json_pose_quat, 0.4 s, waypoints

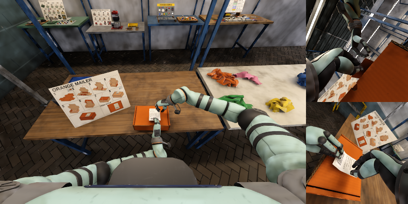R 452 -50 932, -1 3 -100, 31 95 3, 6, tips 13 30 105, 18 49 105, 3 49 105. L 397 -16 904, 90 16 -40, -41 3 -91, 0, tips 14 -35 104, 18 -43 105, 5 -43 105. Base. Head 0 50. Camera 81 -1 1497, 62 0 -79, 0 -100 0
{"right": {"position": [0.452, -0.050, 0.932], "rotation": [0.005, -0.157, -0.987, -0.015], "gripper": 0.006, "thumb": [0.013, 0.030, 0.105], "index": [0.018, 0.049, 0.105], "middle": [0.003, 0.049, 0.105]}, "left": {"position": [0.397, -0.016, 0.904], "rotation": [0.439, -0.614, 0.567, -0.330], "gripper": 0.000, "thumb": [0.014, -0.035, 0.104], "index": [0.018, -0.043, 0.105], "middle": [0.005, -0.043, 0.105]}, "base": [0.000, 0.000, 0.000], "head": [-0.001, 0.881]}

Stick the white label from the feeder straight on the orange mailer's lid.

{"right": {"position": [0.487, -0.010, 0.894], "rotation": [-0.001, -0.179, -0.984, 0.001], "gripper": 0.007, "thumb": [0.012, 0.029, 0.104]}, "left": {"rotation": [0.440, -0.613, 0.567, -0.330], "thumb": [0.015, -0.052, 0.097], "index": [0.017, -0.030, 0.099], "middle": [0.004, -0.037, 0.102]}}
